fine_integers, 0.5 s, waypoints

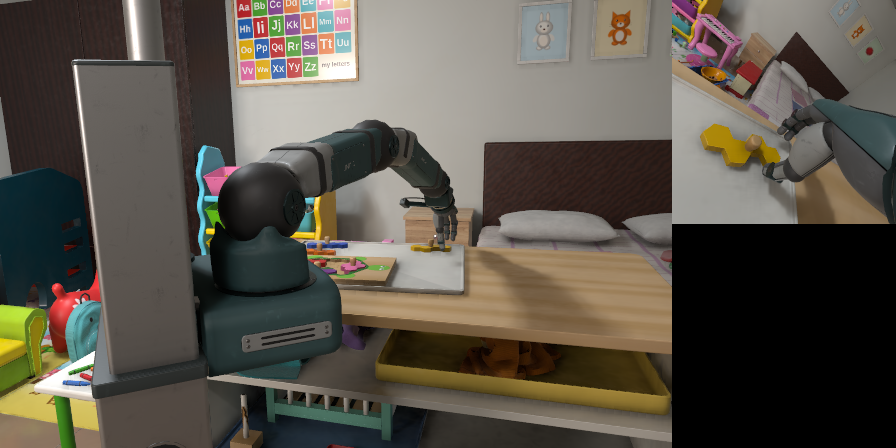R 700 526 34, 15 12 -98, 77 61 20, 50, tips 15 14 125, 24 79 125, 7 79 126. Base. Camera -102 -684 371, 36 91 -19, 93 -37 -3
70030,52646,3400,13304,27398,2733,4988,1539,1410,12453,2369,7875,12531,683,7920,12564,0,0,0

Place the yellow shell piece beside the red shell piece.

67519,53653,6055,13168,28226,903,2791,1545,2511,12458,2369,6869,12528,583,6792,12464,-3,0,-2
